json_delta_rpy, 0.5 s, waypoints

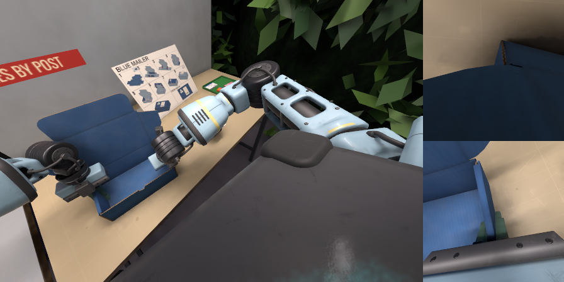R 520 -117 25, 49 1 -87, 1 -100 0, 9. L 525 118 19, -19 0 -98, 1 -100 -1, 9. Base. Head -40 48. Camera 151 -50 508, 51 -43 -74, -64 -77 0

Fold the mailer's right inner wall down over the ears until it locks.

{"right": {"position": {"x": 0.8, "y": 0.0, "z": 0.1}, "rotation": {"roll": 0.4, "pitch": -1.4, "yaw": -0.6}, "grip": 0.00}, "left": {"position": {"x": -1.8, "y": -1.3, "z": -1.6}, "rotation": {"roll": 0.2, "pitch": 1.3, "yaw": -1.1}, "grip": 0.00}, "base": {"forward": 16.8, "left": -34.3, "turn_left": 2.7}, "head": {"pan": 0.1, "tilt": 0.0}}
